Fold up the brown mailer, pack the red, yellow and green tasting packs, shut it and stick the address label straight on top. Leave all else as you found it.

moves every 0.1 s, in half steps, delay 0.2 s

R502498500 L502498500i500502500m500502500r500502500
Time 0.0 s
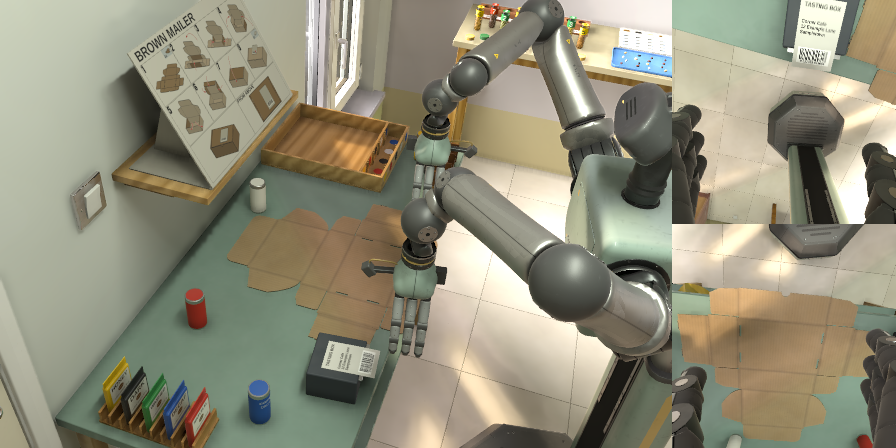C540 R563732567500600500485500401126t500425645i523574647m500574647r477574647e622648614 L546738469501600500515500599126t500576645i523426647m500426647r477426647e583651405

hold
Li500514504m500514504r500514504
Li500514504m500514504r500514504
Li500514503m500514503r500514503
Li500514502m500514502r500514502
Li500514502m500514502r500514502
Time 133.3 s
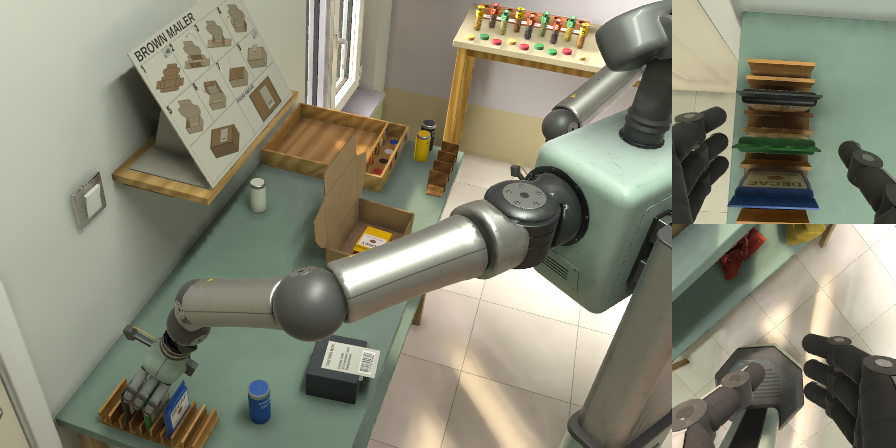C540 R624764574485597521582500557031t500475645i523524647m500524647r477523647e683659603 L425779458460591515535500594092t500555645i523446647m500446647r477445647e501667408

L504524498
L504510498
hold
hold
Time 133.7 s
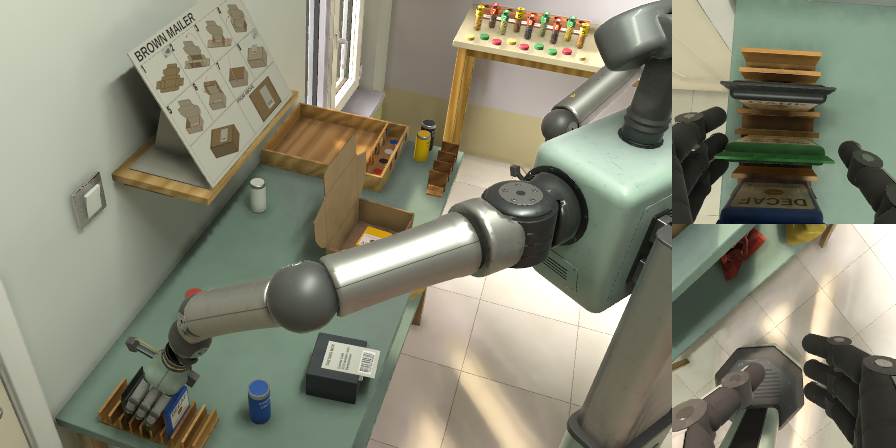C540 R624764574485597521582500557031t500475645i523524647m500524647r477523647e683659603 L425786458460591515535500594092t500555645i523446647m500446647r477445647e498669413

hold
hold
L502496502
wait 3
L505496494
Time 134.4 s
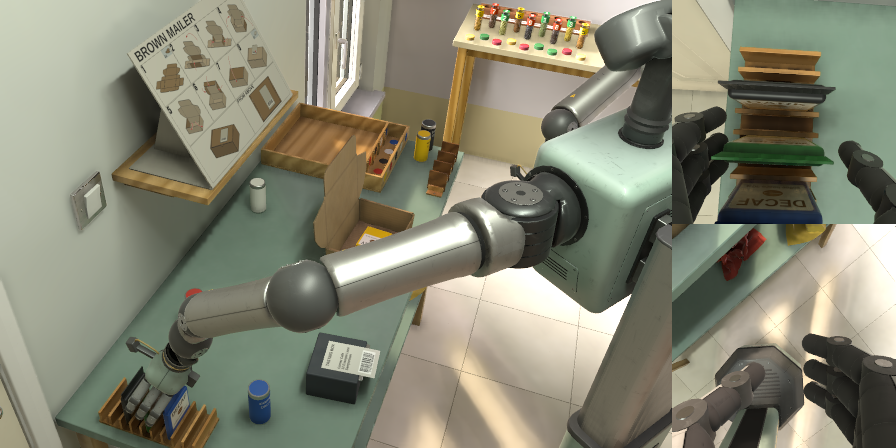C540 R624764574485597521582500557031t500475645i523524647m500524647r477523647e683659603 L425786458460591515535500594092t500555645i523446647m500446647r477445647e498669413

L505496490500498500500
hold
hold
hold
Lt500493501m500505501
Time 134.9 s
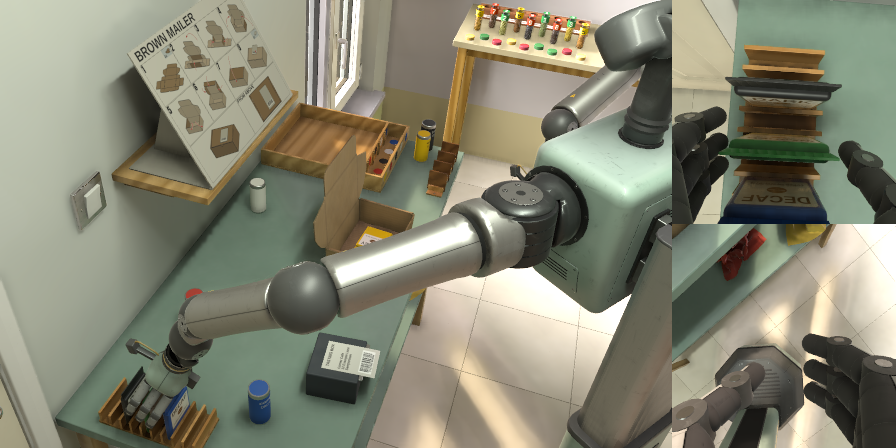C540 R624764574485597521582500557031t500475645i523524647m500524647r477523647e683659603 L426786457460591514534500594092t500555645i523446647m500446647r477445647e499669413

hold
Lt500493501
Lt500493500m500505500
Lt500493500m500505500
Lt500493500m500505500
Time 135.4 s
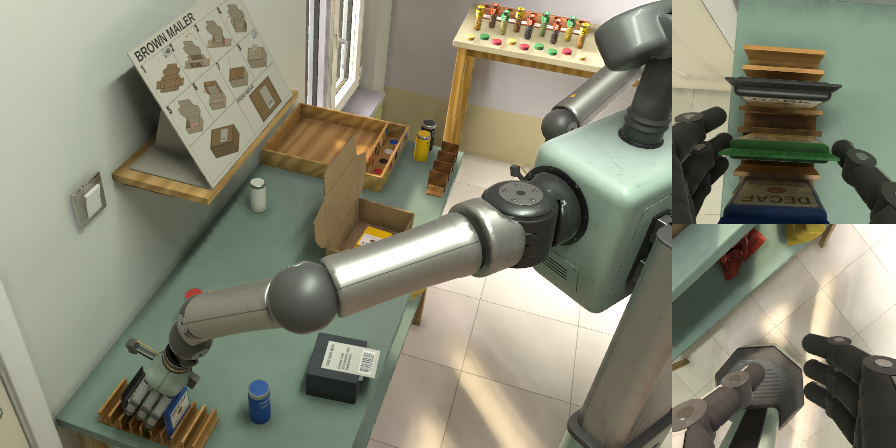C540 R624764574485597521582500557031t500475645i523524647m500524647r477523647e683659603 L425786457460591514534500594081t500549646i523446647m500450648r477445647e499669413

Lt500493500m500505500
Lt500493500m500505500
Lt500493500
Lt500493500
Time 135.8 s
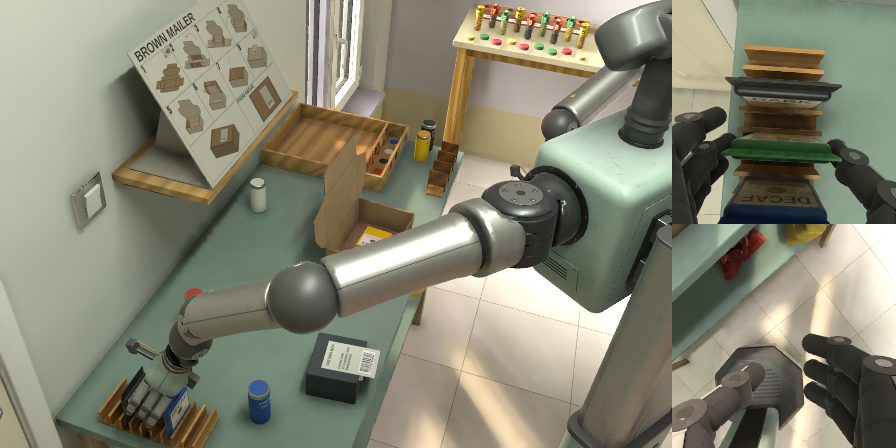C540 R624764574485597521582500557031t500475645i523524647m500524647r477523647e683659603 L425786457460591514534500594072t500543646i523446647m500454648r477445647e499669413

hold
Lt500493500
L502494498
L502472498
L504448498
L506432497
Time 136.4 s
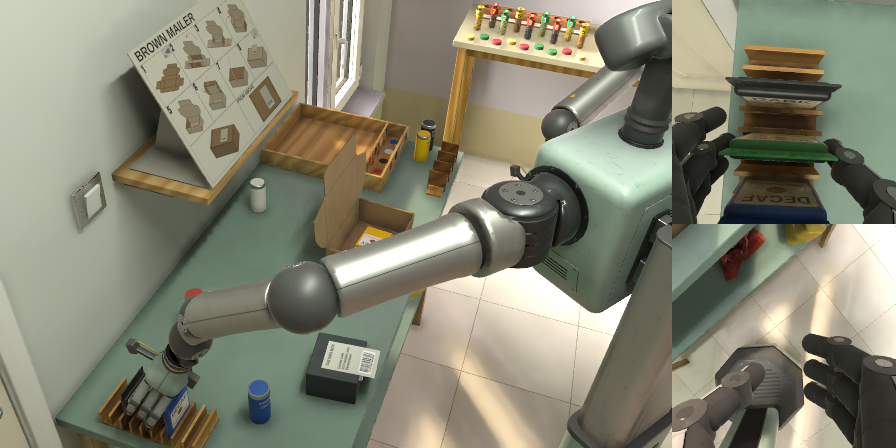C540 R624764574485597521582500557031t500475645i523524647m500524647r477523647e683659603 L425786457460591514534500594070t500540647i523446647m500452648r477445647e499669412

L504418498
L502404500
L506400503500498500500
L522410516500494496500
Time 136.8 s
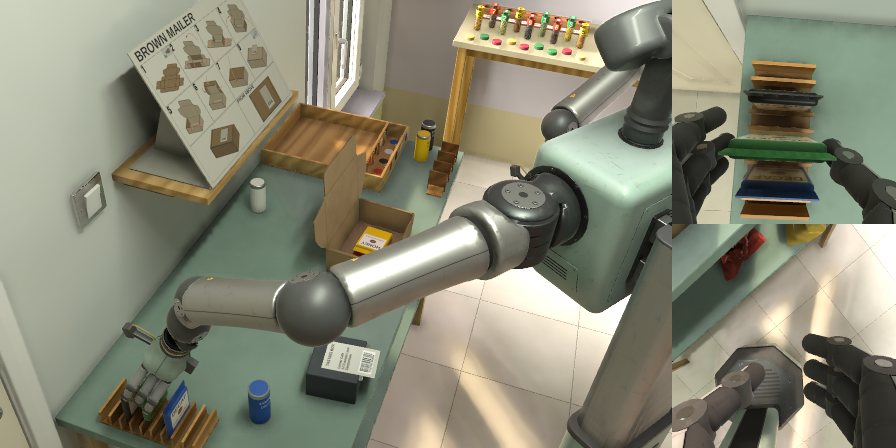C540 R624764574485597521582500557031t500475645i523524647m500524647r477523647e683659603 L426772457460590514534500594070t500540647i523446647m500452648r477445647e503667404

L543428532503490494500
L563458553503484492500
L576488564503480490500
L581500573503480490500
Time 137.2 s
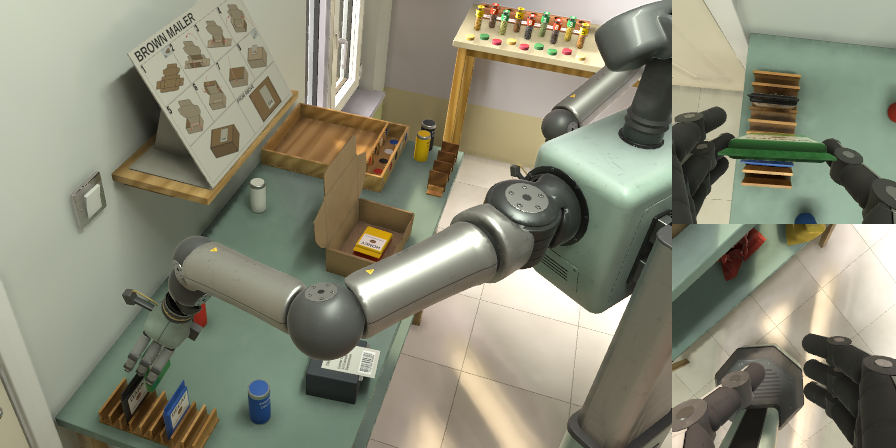C540 R624764574485597521582500557031t500475645i523524647m500524647r477523647e683659603 L430753460461591514530498595070t500540647i523446647m500452648r477445647e507665399

L583502571503480490500
L584500569505480490500
L586500567505480490500
L584500567503480490500
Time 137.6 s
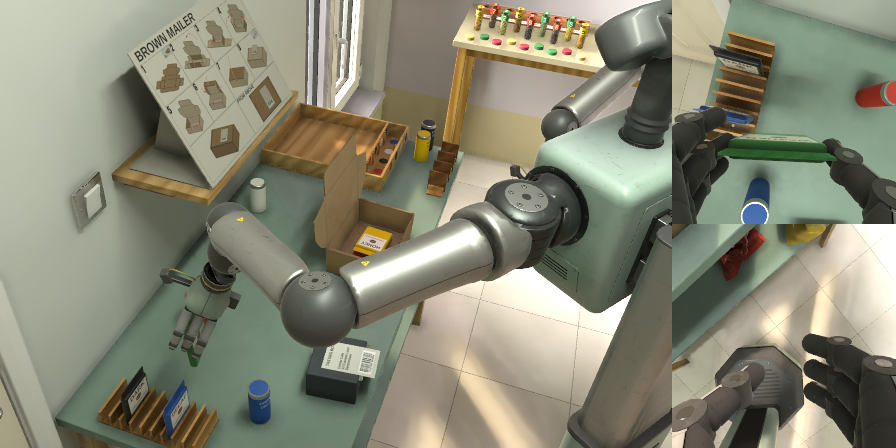C540 R624764574485597521582500557031t500475645i523524647m500524647r477523647e683659603 L447752475465593510515495599070t500540647i523446647m500452648r477445647e503664404

L584500569503478488500
L583502571505478488500e469490569
L584502569505480490500e472488574
L584500569505480490500e474490578
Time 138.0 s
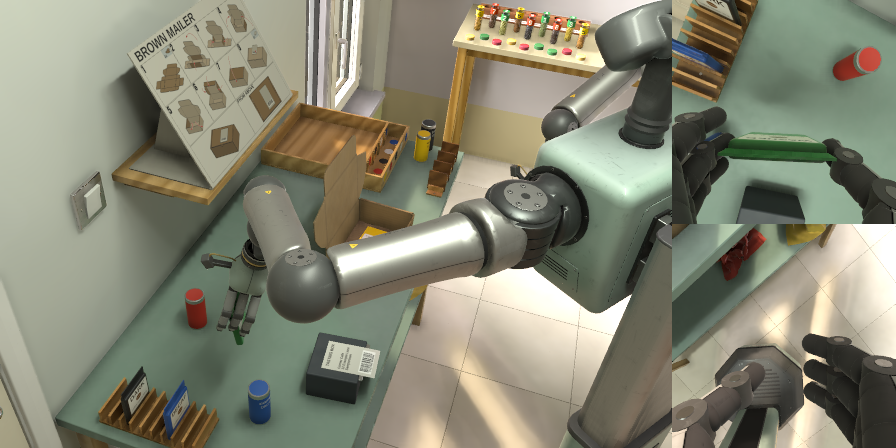C540 R624764574485597521582500557031t500475645i523524647m500524647r477523647e682659603 L465753489471595508499491600070t500540647i523446647m500452648r477445647e498664415

L584498569503478490500
L582498567503478490500
L584500569505480490500e487488589
L584502569505480490500e492472598
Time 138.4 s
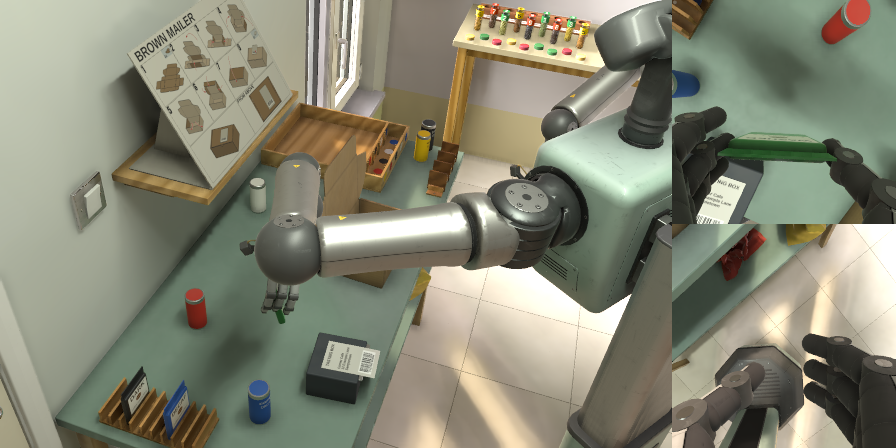C540 R624764574485597521582500557031t500475645i523524647m500524647r477523647e682659603 L483753504476597507483489598070t500540647i523446647m500452648r477445647e492661431

L582500569505478490500e498468600
L580500566505478490500e504482597
L582502569505478490500e508496595
L577502574505478488500e513504592
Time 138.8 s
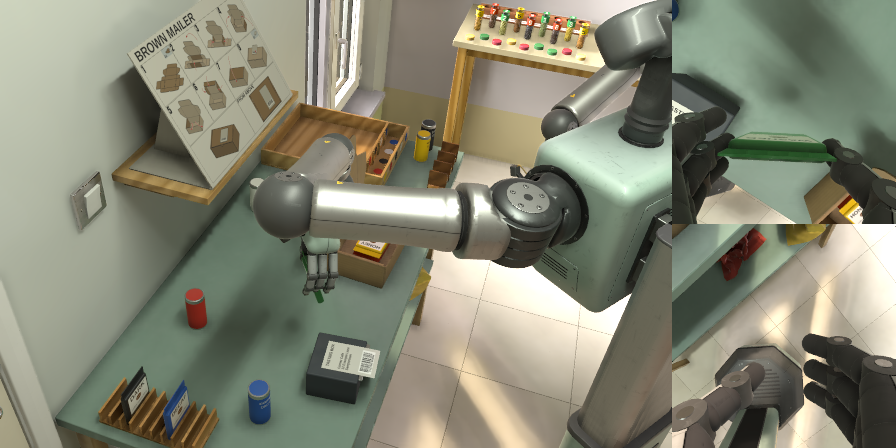C540 R624764574485597521582500557031t500475645i523524647m500524647r477523647e682659603 L501754519482598507467487593070t500540647i523446647m500452648r477445647e491657451

L571504577505476488500e517508588
L562506583505474488500e520512582
L553508588507472487500e524516579
L545508593507470487500e527516575
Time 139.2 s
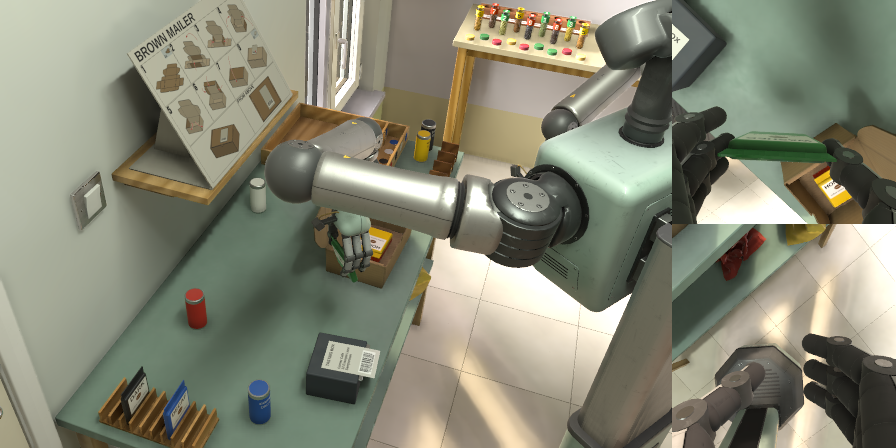C540 R624764574485597521582500557031t500475645i523524647m500524647r477523647e682659603 L518755536488599508450488586070t500540647i523446647m500452648r477445647e494657471

L541510593507470487500
L539512594507470487500
L537512596507470487500
L535512596508470485500
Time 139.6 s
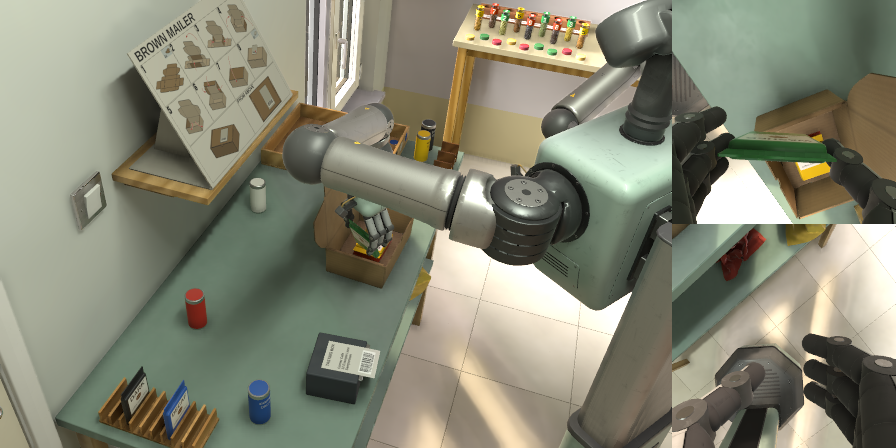C540 R624764574485597521582500557031t500475645i523524647m500524647r477523647e682659603 L529758556496599510431490572070t500540647i523446647m500452648r477445647e500660488

L535512594509470487500
L535516596509470487500
L531522592507474489500
L522540585505482492500
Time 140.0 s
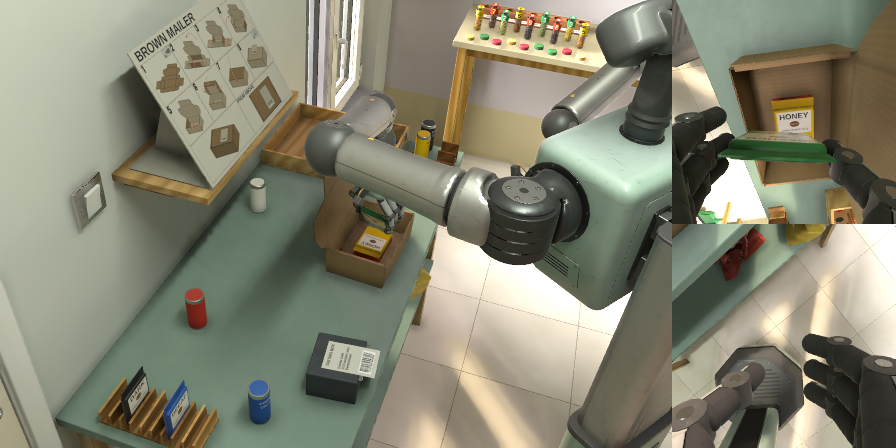C540 R624764574485597521582500557031t500475645i523524647m500524647r477523647e682659603 L537761578504599515415496553070t500540647i523446647m500452648r477445647e509666502

L511552571504492496500
L504536541
L499510512
hold
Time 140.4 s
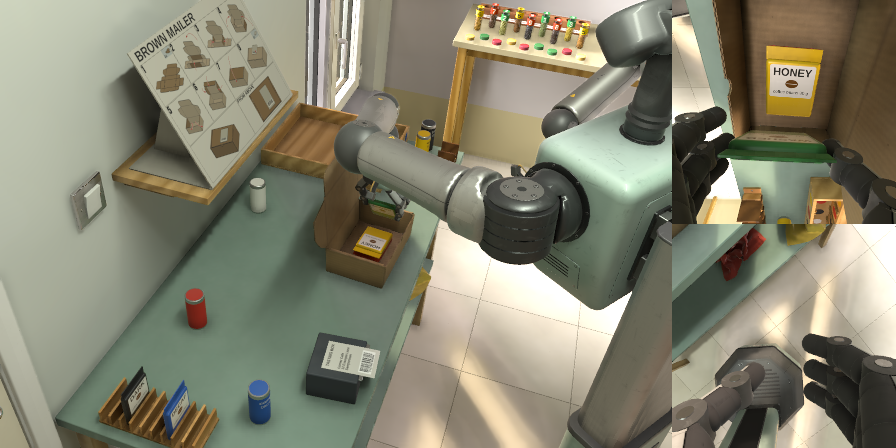C540 R624764574485597521582500557031t500475645i523524647m500524647r477523647e682659603 L542770597509598518409500541070t500540647i523446647m500452648r477445647e523674515

hold
hold
L500498496500498500500
L495514491
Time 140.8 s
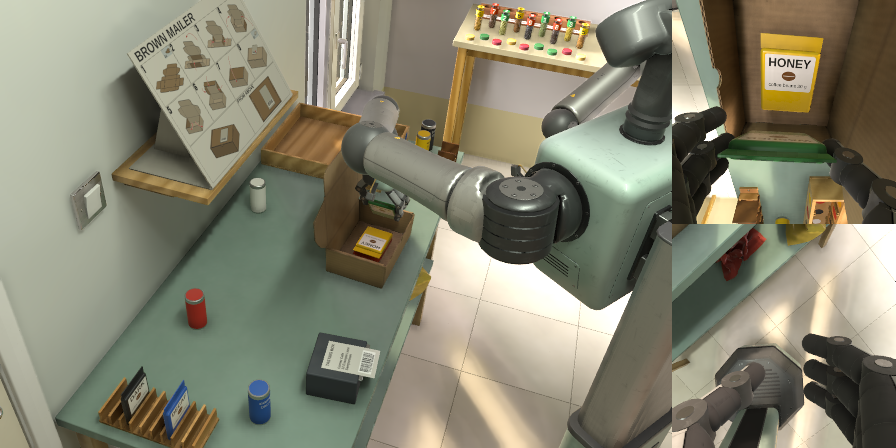C540 R624764574485597521582500558031t500475645i523524647m500524647r477523647e682659603 L542771599508598519409500541070t500540647i523446647m500452648r477445647e524675516

L484540478
L479552474500498500500
L486546478
L492536481498500502500
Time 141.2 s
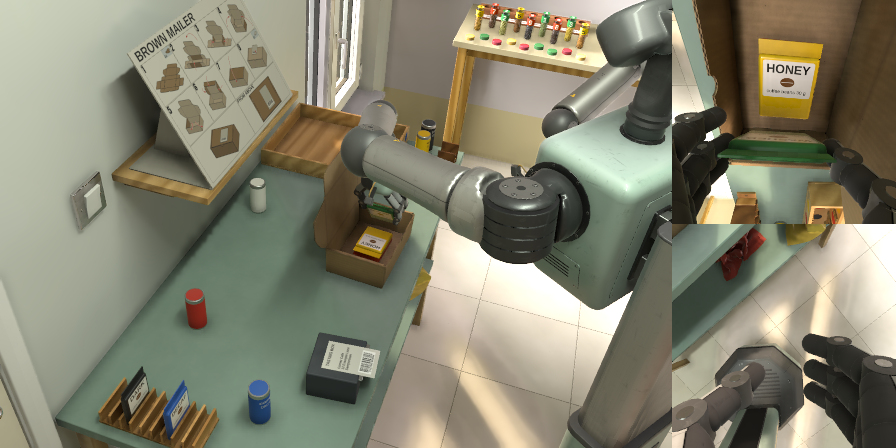C540 R624764574485597521582501557031t500475645i523524647m500524647r477523647e682659603 L540776597508598519408500540070t500540647i523446647m500452648r477445647e523677515

L494530479496500504500
L494528477494500503500
L492532477494500503500
L494534483494500501500
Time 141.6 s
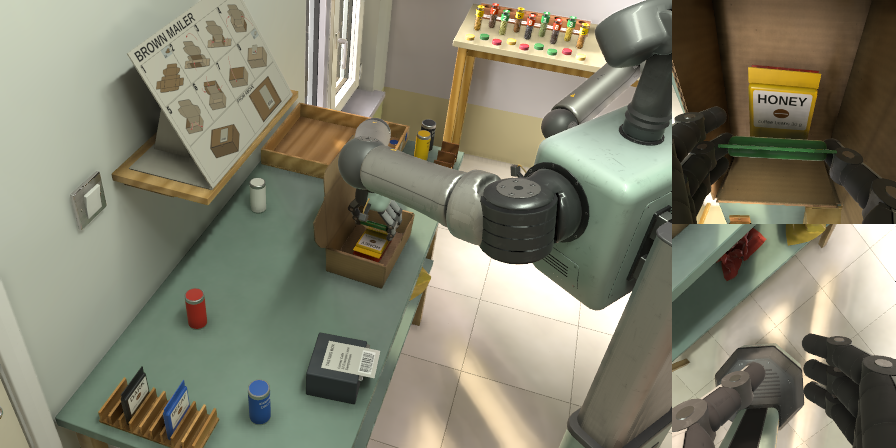C540 R624764574485597521582500557031t500475645i523524647m500524647r477523647e682659603 L538785593507598517408500539070t500540647i523446647m500452648r477445647e523682514

L497536490494500501500
L499528492496500502500
L500510496498500502500
hold
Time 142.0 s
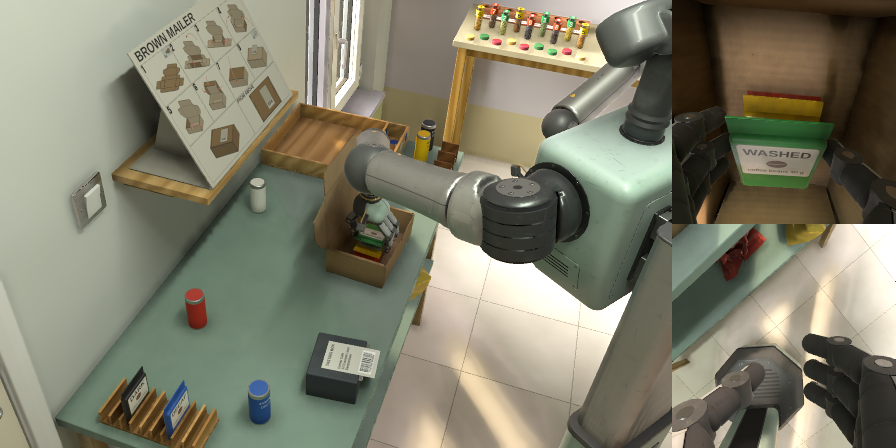C540 R624764574485597521582500557031t500475645i523524647m500524647r477523647e682659603 L536793590505599512408500539070t500540647i523446647m500452648r477445647e527686515

hold
hold
hold
L500498496
L499500494
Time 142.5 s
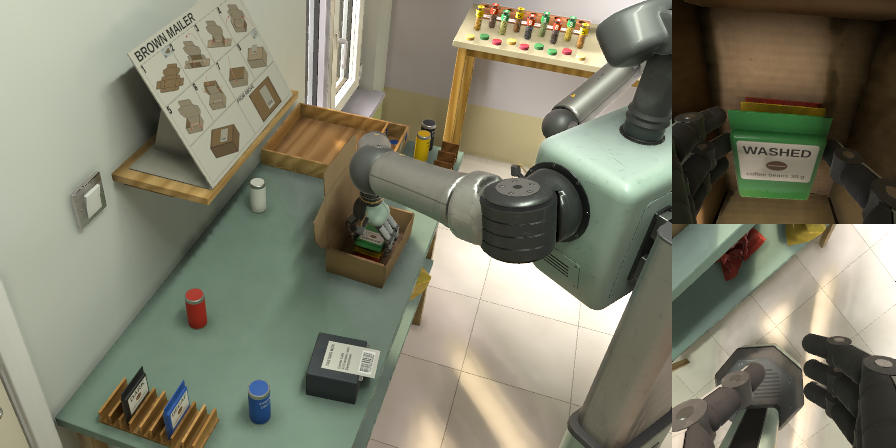C540 R624764574485597521582501557031t500475645i523524647m500524647r477523647e682659603 L536794590505599511408500539070t500540647i523446647m500452647r477445647e529687516

hold
L499500494
hold
hold
Lt500504500m500496500
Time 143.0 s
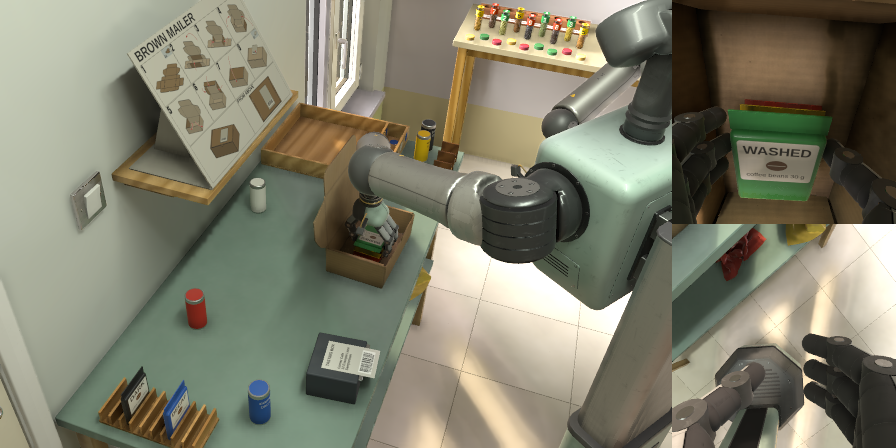C540 R624764574485597521582501557031t500475645i523524647m500524647r477523647e682659603 L536794589505599511408500539070t500540647i523446647m500452647r477445647e528687516

Lt500506500m500495500
Lt500507500m500495500
Lt500507500m500496500
Lt500507499m500498499
Lt500507499
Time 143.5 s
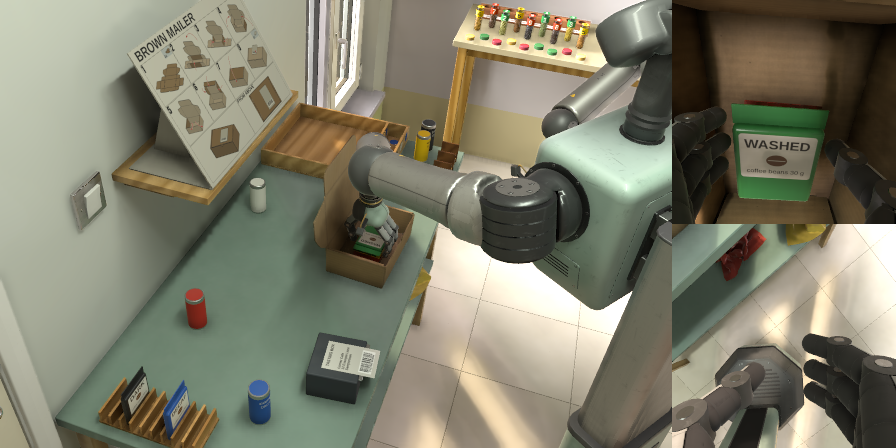C540 R624764574485597521582501557031t500475645i523524647m500524647r477523647e682659603 L536795589505599511408500539080t500545647i523446647m500447648r477445647e528687516

Lt500506499
Lt500506499
hold
hold
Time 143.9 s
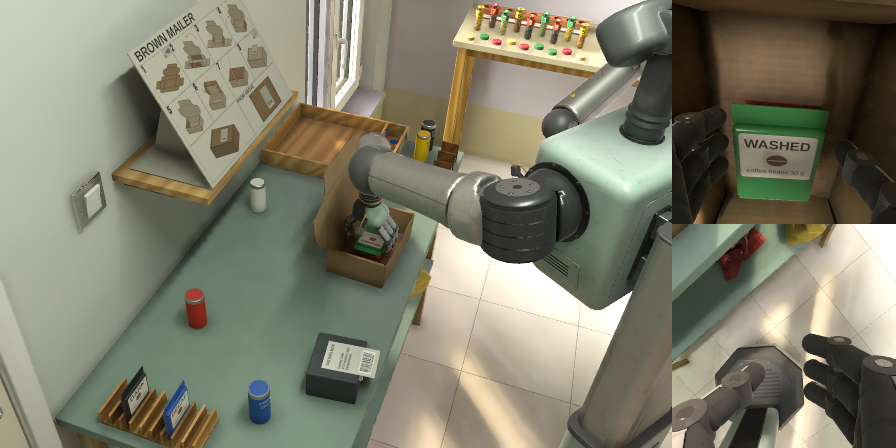C540 R624764574485597521582501557031t500475645i523524647m500524647r477523647e682659603 L536795589505599511408500539088t500552646i523446647m500446647r477445647e528687516

R496496500496524500500t500497500i500502500m500502500r500503500 L503454492t500497499i500503500m500503500r500503500
R491496505492550501500 L508412483500502500500t500493500i500507500m500507500r500507500
R489494507490560501500i500502500r500502500 L504408456498510502500t500490500i500510500m500510500r500510500
R489496505490558501500 L504434424496518502500t500491500i500511500m500511500r500511500
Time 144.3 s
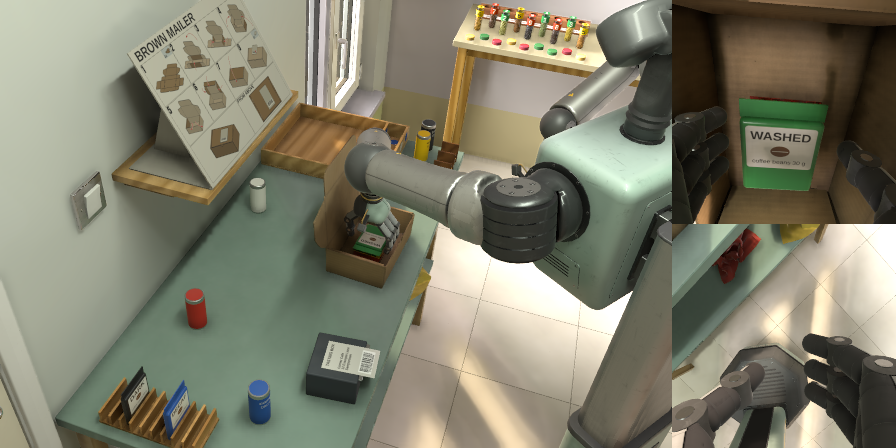C540 R624764575487597520588502547033t500474645i523524647m500525647r477525647e681659603 L537788589504599511408500539088t500553645i523447647m500447647r477446647e526685515

R491494505490558501500 L501452406496522502500i500511500m500511500r500511500e438464441
R491494505490558501500 L502466398496524504500t500495500i500512500m500511500r500512500e446468442
R493496507490560501500 L503472394494524503500t500495500i500512500m500512500r500512500
R493496509488560503500e498498500 L503474394494524503500t500494500i500512500m500512500r500512500
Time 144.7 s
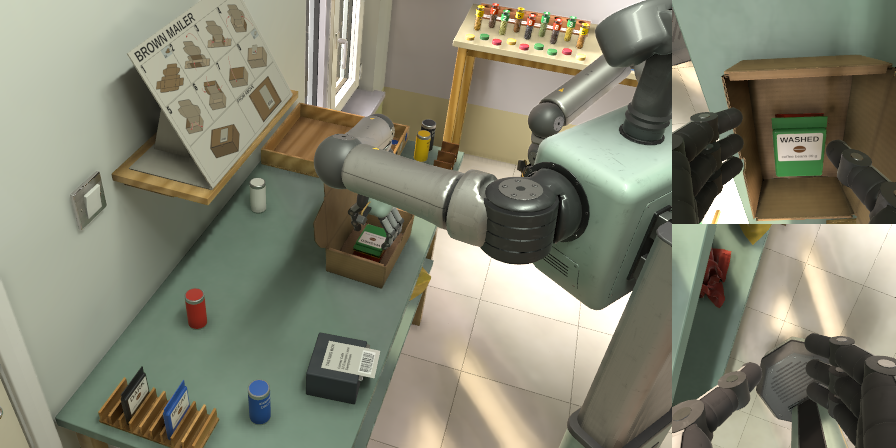C540 R622763576494598517600505504036t500472645i523526647m500526647r477526647e677658603 L537775572504600509414499551067t500544645i523460647m500460647r477459647e512675504

R493496509488558503500 L502474396494526501500t500491500i500505500m500505500r500505500
R491496509490558501500 L503472394494526501500t500490500i500505500m500505500r500505500
R493496505490558501500 L500474396494524503500i500501500m500501500r500501500
R493496507490558501500 L500472398496524504500t500497499i500504499m500504499r500504499
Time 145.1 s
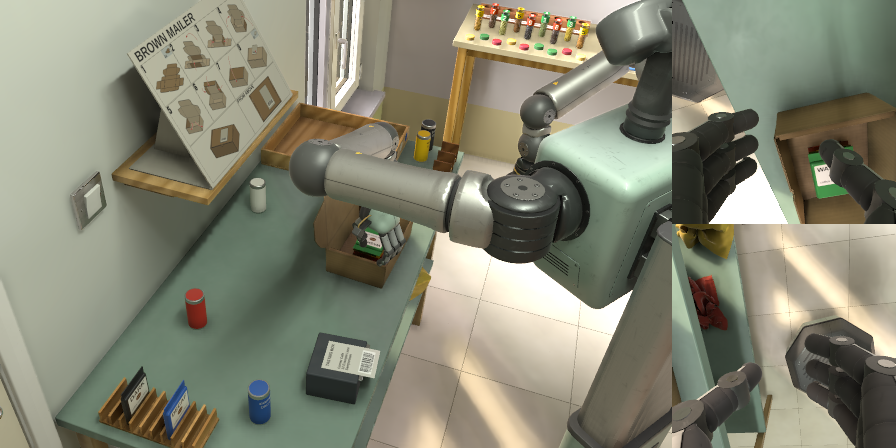C540 R620762578499600509591505459036t500472645i523526647m500526647r477526647e678657603 L537769549503600505426499567049t500537645i523471647m500471647r477470647e502669490

R493496509490558501500 L502472396494524503500t500498500i500502500m500502500r500501500e477460445
R493496507490554501500e508504499 L502474402494524503500t500496500r500502500e481456452
R498496504494534501500e506500499 L502484440496514502500t500497500e489476471
L502494480498504500500t500494499i500503500m500503500r500503500
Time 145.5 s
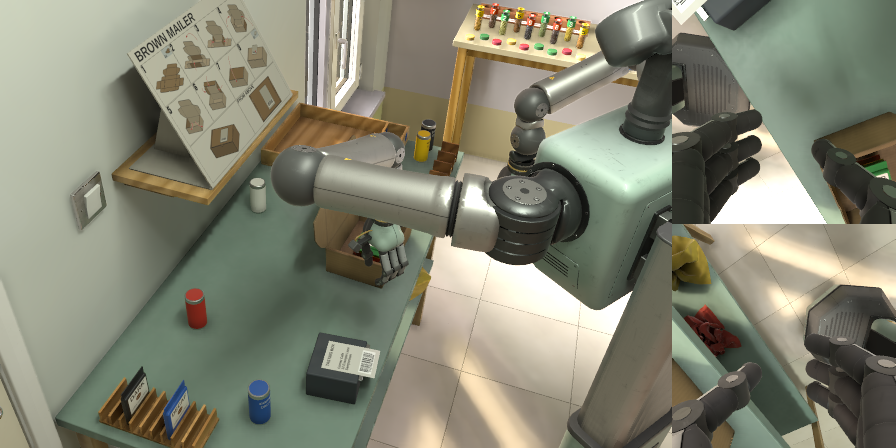C540 R618762580501600502565501424036t500472645i523526647m500526647r477526647e679659603 L537763527500600501439499580041t500532645i523474646m500474646r477473646e495663476

Lt500498500i500501500m500501500r500501500
Li500499500m500499500
Li500499500
Lm500499500
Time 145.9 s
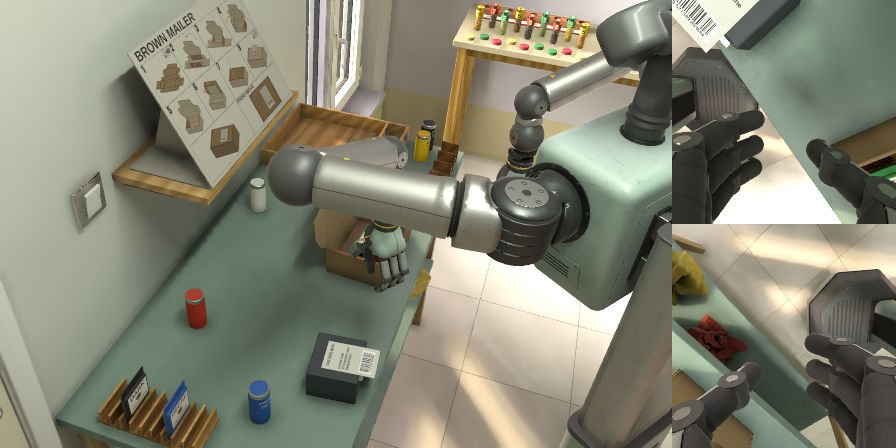C540 R618761581500600500557500418036t500472645i523526647m500526647r477526647e680659603 L537761522500600500443500582035t500528645i523475647m500475647r477475646e494660472

hold
L504500498
hold
hold
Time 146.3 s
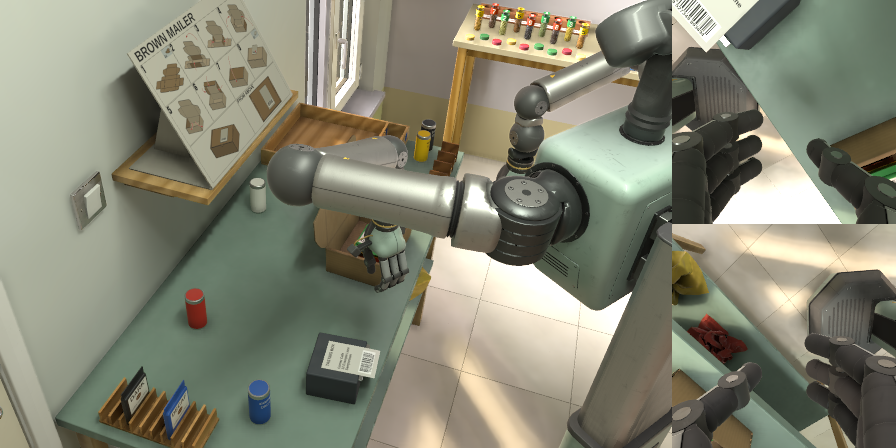C540 R618761581500600500557500418036t500472645i523526647m500526647r477526647e680659603 L537761522500600500443500582037t500528645i523474647m500474647r477475646e494660472

hold
hold
B501498502
B503492508
L502498500 B506483516
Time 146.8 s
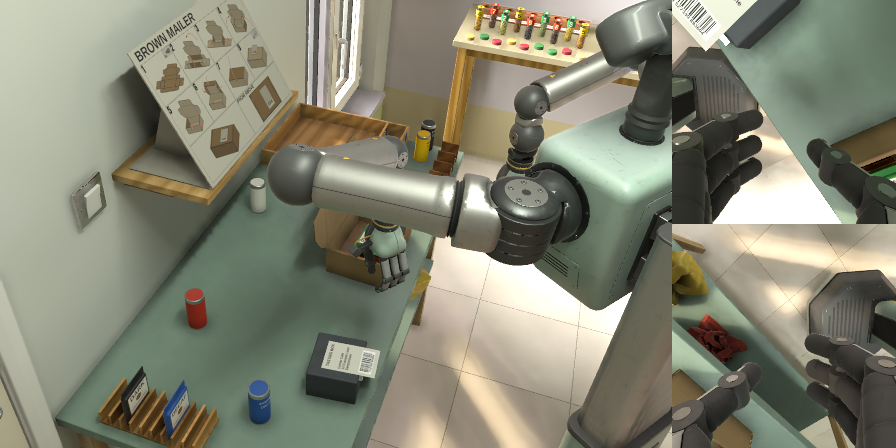C540 R618761581500600500558500418036t500472645i523526647m500526647r477526647e680659603 L537762522500600500442500582037t500528645i523474647m500474647r477475646e494660472

B509474524
B512465531
B515457538
B518451544
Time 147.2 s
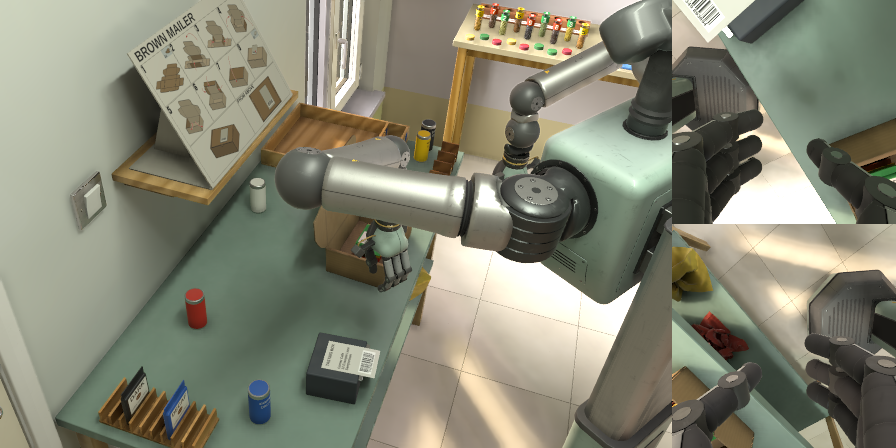C540 R616761586500600500562500422036t500472645i523526647m500526647r477526647e678659611 L539762523500600500438500578037t500528645i523474647m500474647r477475646e498660472

B520447550
B521444553
B523440556
B524437558
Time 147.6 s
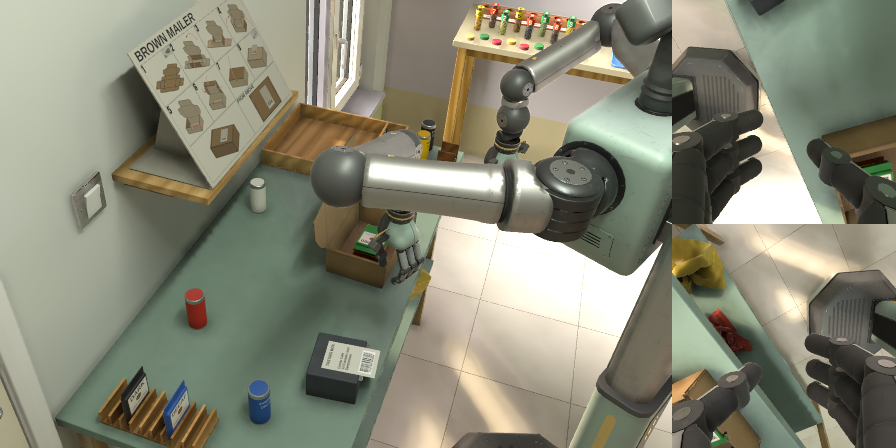C540 R613761603500600500573500431036t500472645i523526647m500526647r477526647e671659634 L546762530500600500428500569037t500528645i523474647m500474647r477475646e511660472

B525436560
B524438559
B524439558
B522442554
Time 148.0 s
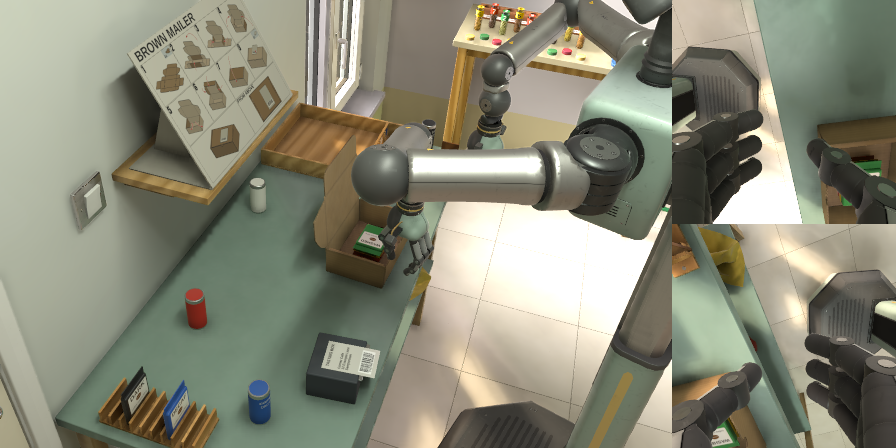C540 R605761622500600500584500445036t500472645i523526647m500526647r477526647e657659662 L552762537500600500416500555037t500528645i523474647m500474647r477475646e528660474

B520446550
B518451545
B516457540
B513465533
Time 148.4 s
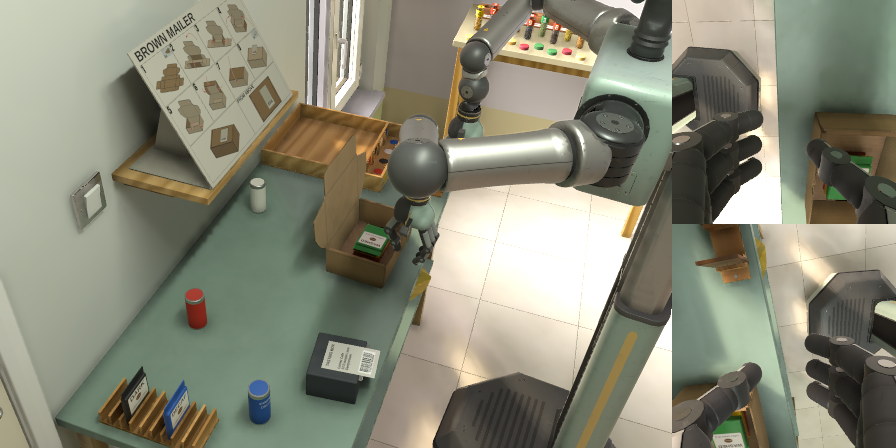C540 R595762638500600500591500460036t500472645i523526647m500526647r477526647e639659686 L556762546500600500409500541037t500528645i523474647m500474647r477475646e543660479

B510472527
B506481518
B503489510
hold
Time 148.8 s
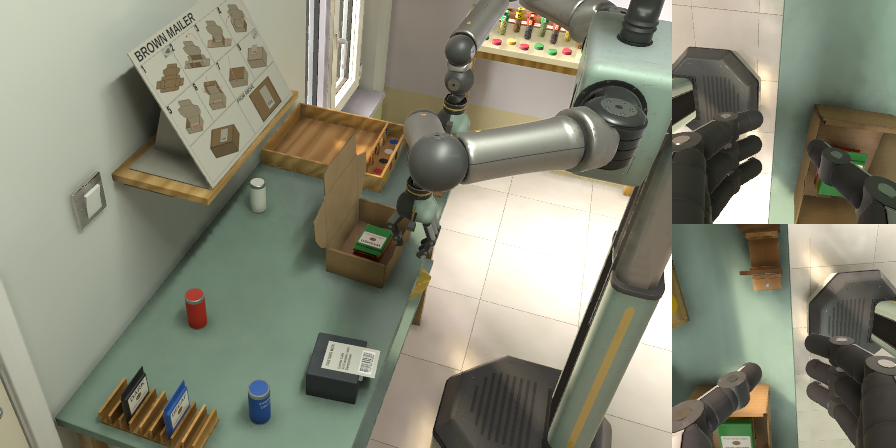C540 R588762646500600500595500468036t500472645i523526647m500526647r477526647e625659699 L558762551500600500405500532037t500528645i523474647m500474647r477475646e552660484

hold
hold
hold
hold
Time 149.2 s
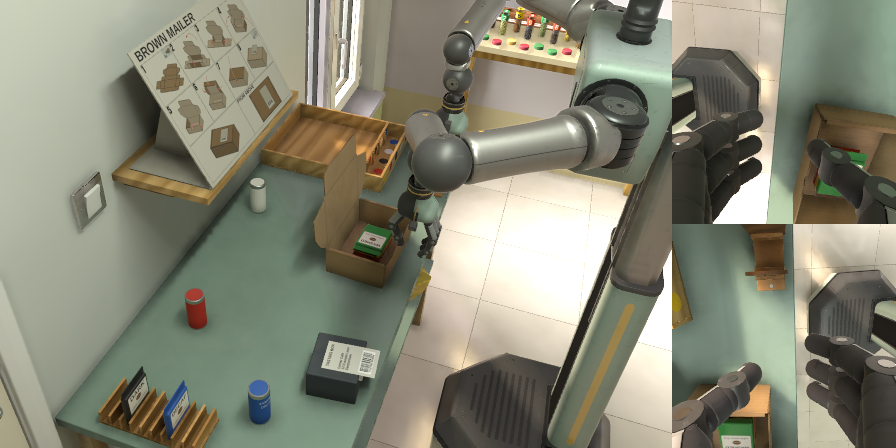C540 R587761646500600500595500470036t500472645i523526647m500526647r477526647e623659702 L558762551500600500405500531037t500528645i523474647m500474647r477475646e553660485

hold
hold
hold
hold
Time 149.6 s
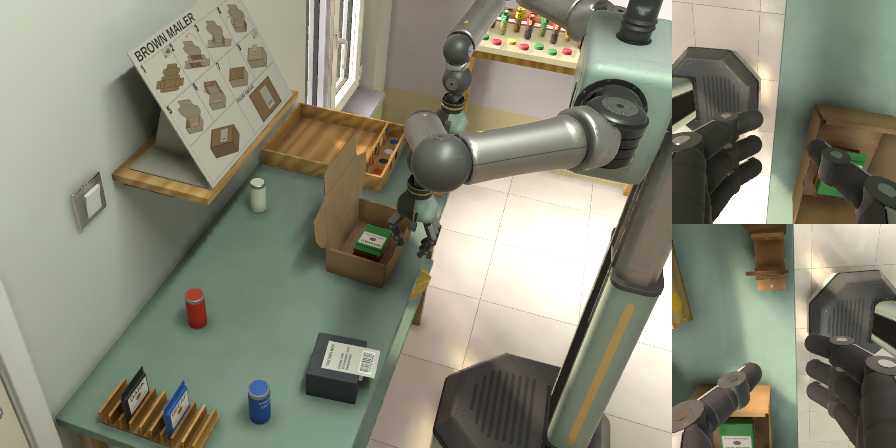C540 R587761646500600500595500469036t500472645i523526647m500526647r477526647e623659702 L558762551500600500405500531037t500528645i523474647m500474647r477475646e553660485

R462496494496504502500 L458496498504502498500
R423494490490508503500 L412496497509504495500
R407494489488508501500 L394496497511504493500
R405496488488508501500 L396496496511504495500
R409496489488510503500 L398494496512502497500
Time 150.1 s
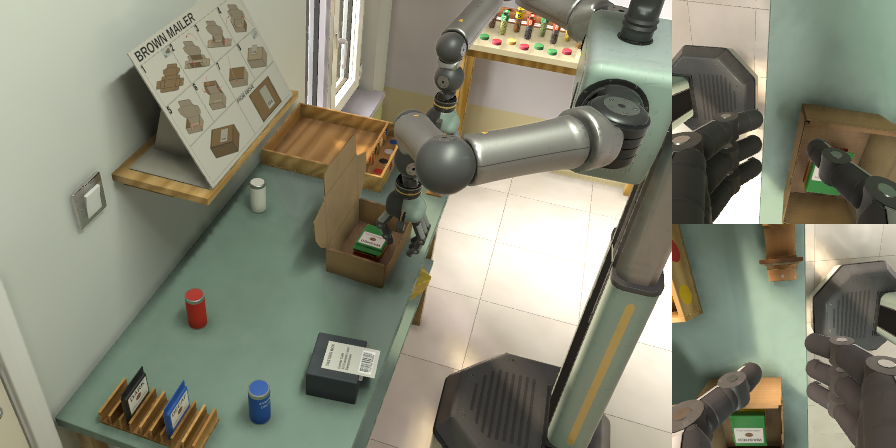C540 R579761645499600496594500467036t500472645i523526647m500526647r477526647e621659700 L549761551502600503405501532037t500528645i523474647m500474647r477475646e554660483

R410494491487510505500e467502473 L400492498513502495500e492496521
R410492497489508505500 L399492502511504495500e482494538
R411494507492506503500 L399494506508504497500
R412500519 L400498516
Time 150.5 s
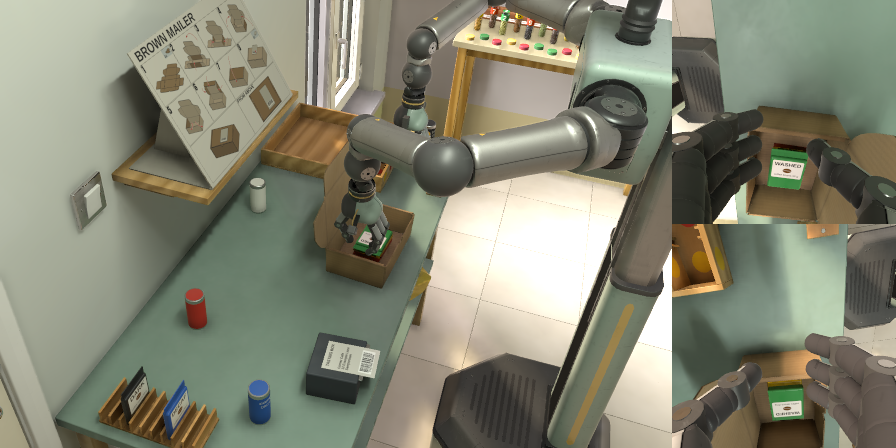C540 R558760643497599487592497460036t500472645i523526647m500526647r477526647e614660695 L525761551507599511406503534037t500528645i523474647m500474647r477475646e554660484

R419502522 L408498531502500500500
R442502498 L445498547
R465498468 L484498555
R477496451 L512496560
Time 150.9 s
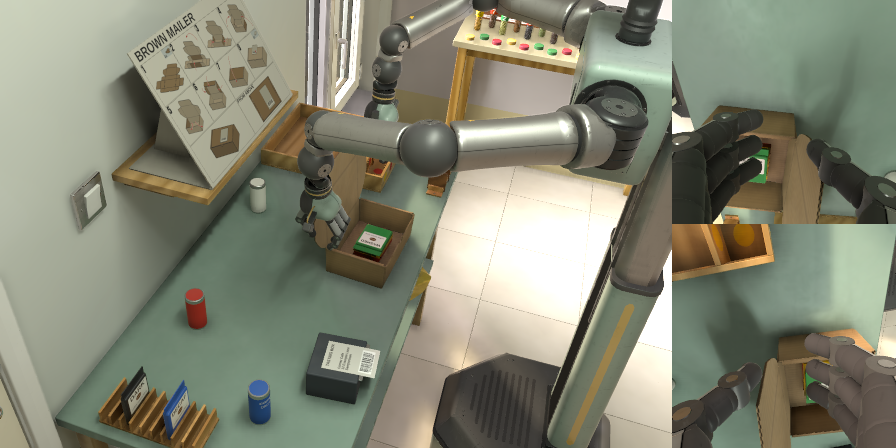C540 R538760646496598483591496458036t500472645i523526647m500526647r477526647e605661686 L504761555510598515407504536037t500528645i523474647m500474647r477475646e549661499

R483496452 L521496552
R491498469 L517498534
hold
R500500500
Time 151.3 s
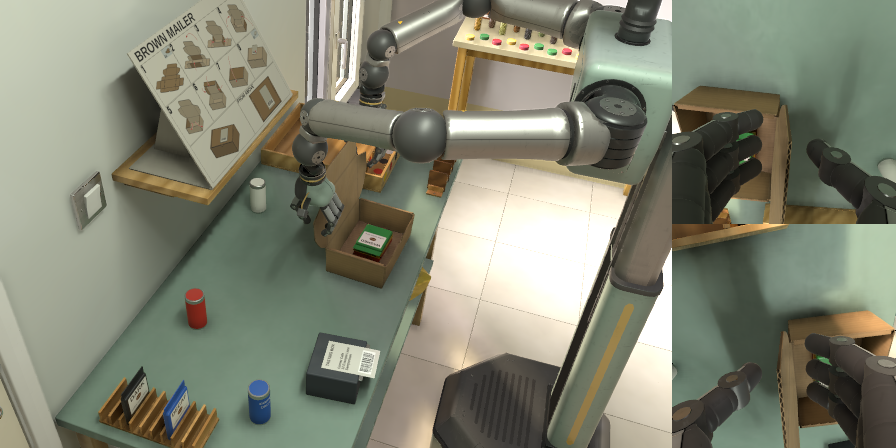C540 R531760638496599483591497458036t500472645i523526647m500526647r477526647e599662677 L503761567509598515407503536037t500528645i523474647m500474647r477475646e548662509

R502498500
hold
hold
R504496500
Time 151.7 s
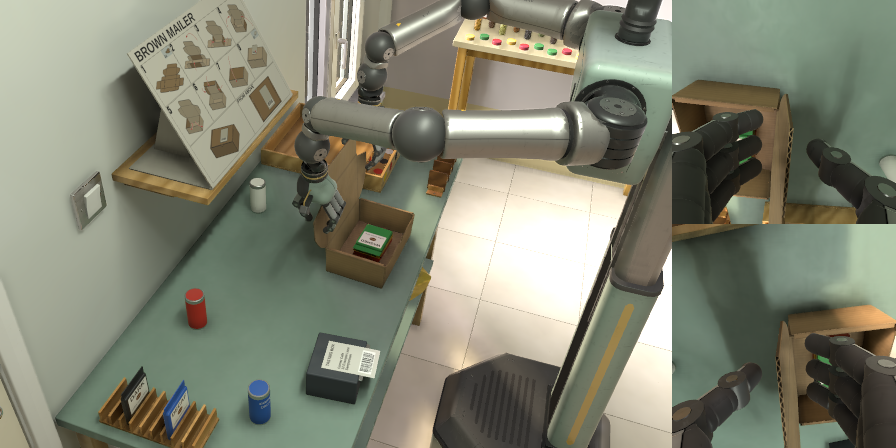C540 R530760636496599483591497458036t500472645i523526647m500526647r477526647e598662676 L503761569509598515407503536037t500528645i523474647m500474647r477475646e548662510

hold
hold
hold
R504496500500502500500t500504500i500496500m500496500r500496500 L504498498500498500500t500496500i500504500m500504500r500503500
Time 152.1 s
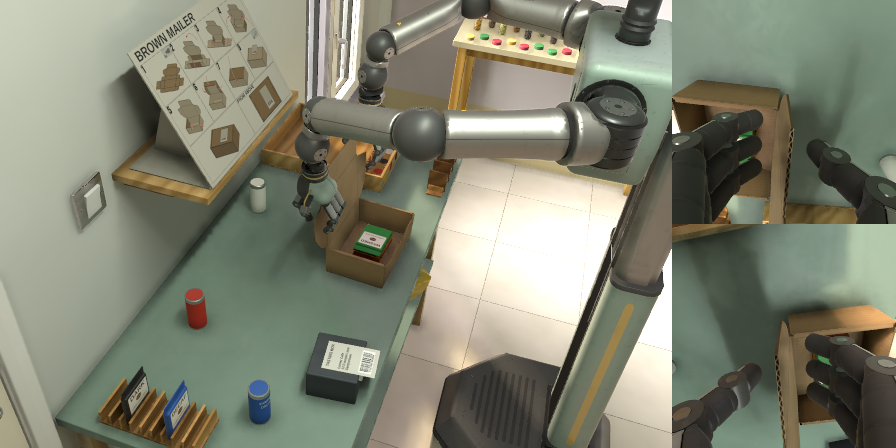C540 R530760637495599483591497458036t500472645i523526647m500526647r477526647e598662677 L503761568509598515407503536037t500528645i523474647m500474647r477475646e548662510

R504496500500506500500t500505500i500495500m500495500r500495500 L504498498500494502500t500495500i500505500m500505500r500505500
R504496498500508500500t500505500i500495500m500495500r500495500 L504498496500494502500t500495500i500505500m500505500
R504498498500506500500t500505500i500494500m500495500r500495500 L504498496500494500500t500495500i500505500m500505500r500505500
R504496498500506500500t500505500i500495500m500495500r500495500 L504498498500494500500t500495500i500505500m500505500r500505500
R504496498500508500500t500505500i500494500m500495500r500495500 L504498498500490500500t500495500i500505500m500505500r500505500
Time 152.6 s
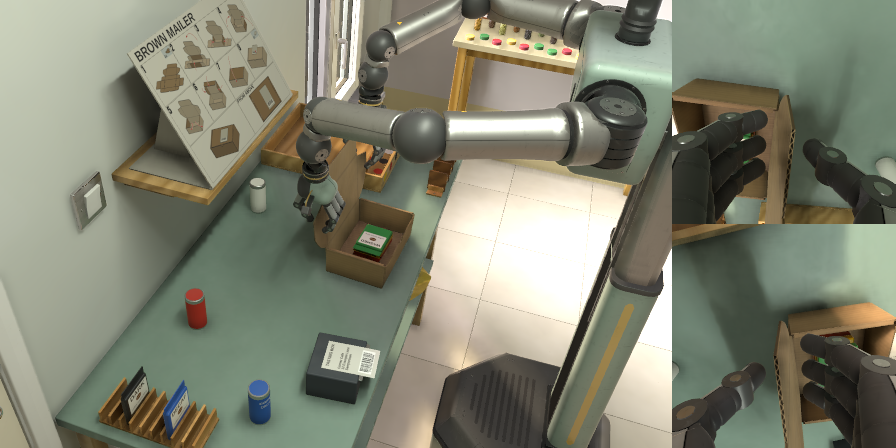C540 R530759636495599484589497455028t500476645i523522647m500522647r477522647e598662677 L504761568508599515406503533028t500524645i523478647m500478647r477478646e548662508

R506498497500514500500t500505500i500494500m500495500r500495500 L512498497500476500500t500495500i500505500m500505500r500505500
R513498493500524502500t500505500i500494500m500495500r500495500 L523500494500460500500t500495500i500505500m500505500r500505500
R521496488502540502500t500505500i500494500m500495500r500495500 L531500493500448502500t500495500i500505500m500505500r500505500
R528496483502556500500t500505500i500494500m500495500r500495500e509508513 L535498495500442504500t500495500i500505500m500505500r500505500e510508461
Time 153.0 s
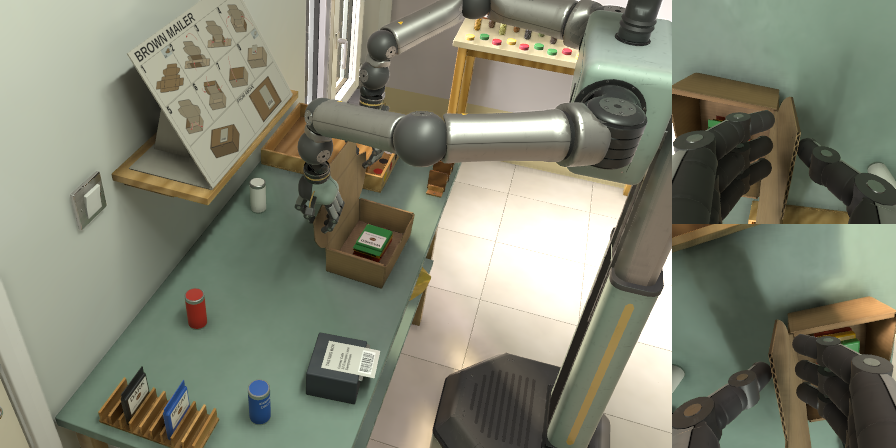C540 R531759636494599484586497448017t500481645i523515647m500516647r477516647e599663678 L504761568507598516403503523018t500519645i523484647m500484647r477484646e548663506

R528498479502564502500t500505500i500494500m500495500r500494500 L536498498502438504500t500501500i500505500m500505500r500505500
R526500477502566504500t500501500i500494500m500495500r500499500 L534500501502438502500i500505500m500505500r500500499
R523500474502566504500t500500499m500495500r500500499 L534502505502436502500i500505500m500505500r500500499
R521502472502564504500t500504499i500499500m500499500r500497499 L531502507504436504500t500497499i500501500m500501500r500502500
